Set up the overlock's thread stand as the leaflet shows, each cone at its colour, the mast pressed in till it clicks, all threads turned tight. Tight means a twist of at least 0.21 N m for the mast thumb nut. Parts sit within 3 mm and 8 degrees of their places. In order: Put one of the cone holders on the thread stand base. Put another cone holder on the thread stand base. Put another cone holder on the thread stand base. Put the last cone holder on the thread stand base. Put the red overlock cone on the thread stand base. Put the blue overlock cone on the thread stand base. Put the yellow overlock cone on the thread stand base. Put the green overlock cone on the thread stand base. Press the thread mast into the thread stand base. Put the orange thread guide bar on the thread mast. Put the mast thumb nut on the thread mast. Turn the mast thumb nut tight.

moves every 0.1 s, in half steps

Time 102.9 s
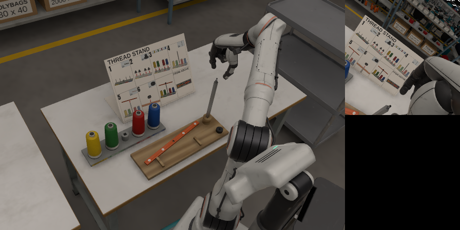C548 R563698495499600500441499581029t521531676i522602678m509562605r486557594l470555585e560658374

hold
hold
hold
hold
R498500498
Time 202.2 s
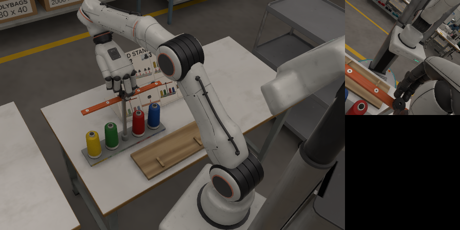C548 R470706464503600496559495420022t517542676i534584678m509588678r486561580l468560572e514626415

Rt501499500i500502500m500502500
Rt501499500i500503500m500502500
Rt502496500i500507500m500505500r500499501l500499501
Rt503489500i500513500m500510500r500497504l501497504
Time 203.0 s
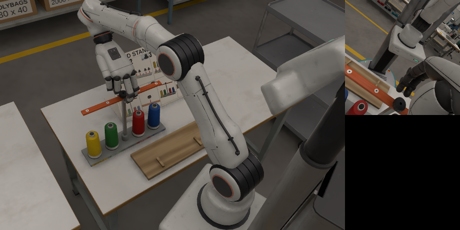C548 R470706464503600496559495419050t521530676i534601678m509602678r486558590l470556580e514626415

R502496498r500500503l500500502
R502480498500496500500r500500503l500500502
R502464500500488500500r500499502l500500502
R502462498500474500500r500499502l501500503
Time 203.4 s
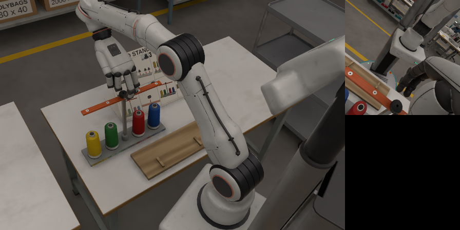C548 R470701464503600497564496423050t521530676i534602678m509602678r486558593l469556582e514625414

R502472498500460500500r500499501
R502476498500450498500
R502478498500448498500
R502480498500448498500
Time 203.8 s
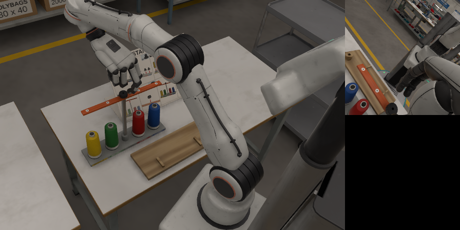C548 R470695464504600497588496452050t521530676i534602678m509602678r486557594l470556584e513622409

R502480498500446500500
R501480496502446500500
R501478496502448500500
R500476498502448500500
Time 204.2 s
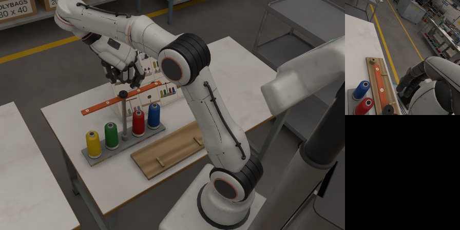C548 R470691464504600499600496491050t521530676i534602678m509602678r486557594l470556584e515616401

R500478500502448500500
R502480498500452500500
R502480498500454500500
R502484498502464500500
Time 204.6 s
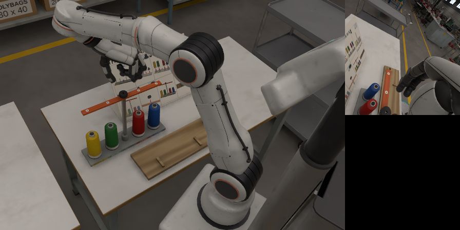C548 R470687464504600500597496524050t521530676i534602678m509602678r486557594l470556584e521610393

R502488498502474500500
R502492498502486500500
hold
hold
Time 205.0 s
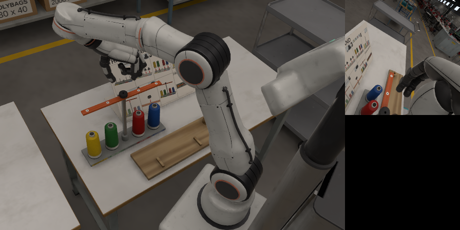C548 R470686464505600502593495536050t521530676i534602678m509602678r486557594l470556584e524607390

hold
hold
hold
R504498499
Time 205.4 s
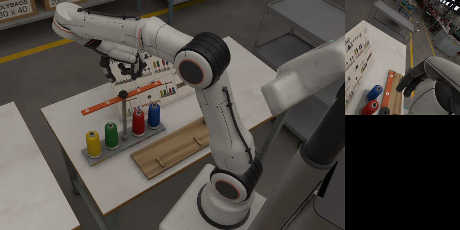C548 R470686464505600502593495536050t521530676i534602678m509602678r486557594l470556584e524607390

hold
hold
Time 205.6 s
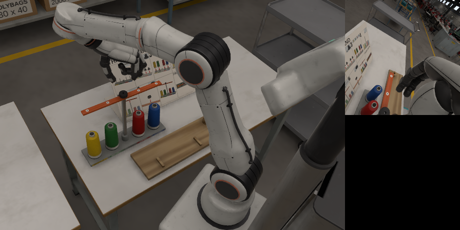C548 R470686464505600502593495536050t521530676i534602678m509602678r486557594l470556584e524607390

hold
hold
hold
hold
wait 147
done
